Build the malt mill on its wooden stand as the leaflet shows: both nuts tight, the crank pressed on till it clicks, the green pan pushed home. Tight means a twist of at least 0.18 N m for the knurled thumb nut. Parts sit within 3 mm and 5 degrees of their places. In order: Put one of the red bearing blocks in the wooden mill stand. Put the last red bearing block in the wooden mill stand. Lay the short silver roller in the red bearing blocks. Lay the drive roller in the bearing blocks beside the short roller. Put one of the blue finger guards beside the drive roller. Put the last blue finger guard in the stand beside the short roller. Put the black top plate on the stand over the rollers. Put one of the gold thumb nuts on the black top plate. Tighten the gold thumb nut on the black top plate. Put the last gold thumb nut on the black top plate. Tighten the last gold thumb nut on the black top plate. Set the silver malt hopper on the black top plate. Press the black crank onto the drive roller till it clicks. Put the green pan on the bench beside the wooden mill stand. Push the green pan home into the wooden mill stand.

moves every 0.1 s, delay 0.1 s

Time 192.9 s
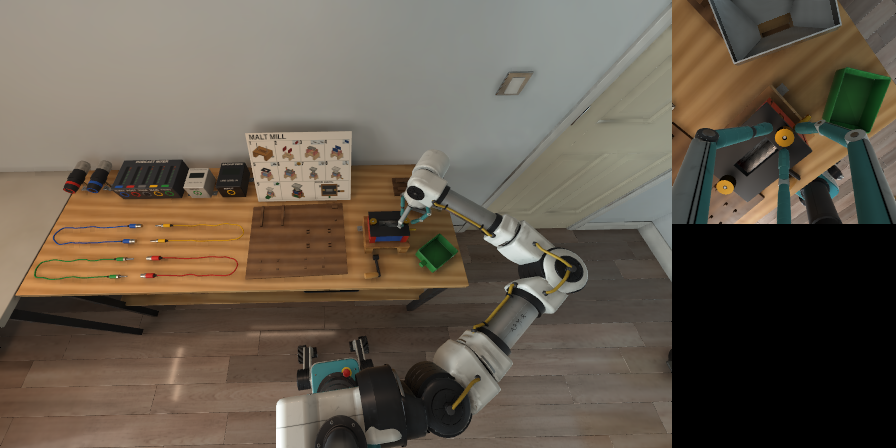C562 R566708367500600500549500413033t500477700i520512700m480512699e625645297

Rt500506500i495497500m504498500
Rt500506500i495497500m504498500
Rt500506500i499499500m504498500
Rt500501499m504498500
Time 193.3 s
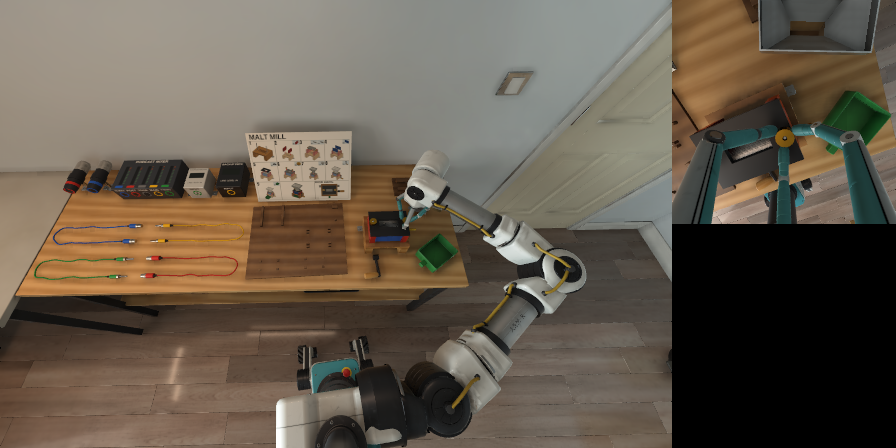C562 R567708367500600500562500421022t500484700i516509700m484509700e625645297

Rt500505498i494496498m504498499
Rt500510496i486492495m510494496
Rt500513496i483490494m513492495
R499499499500504500500m513493495
R499499499500524500500e501497498
R499499499500548500500
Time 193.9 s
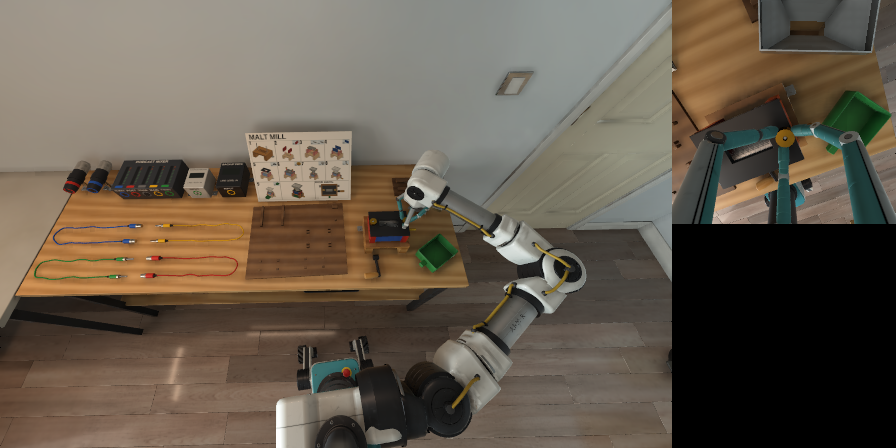C562 R566708367500600499559500419019t500485699i515509700m486508699e625645297

R500498498501564499500
R500499498500571499500
R499499498500573500500e501499499
R499498498500574500500t500514495i482490493m514492494
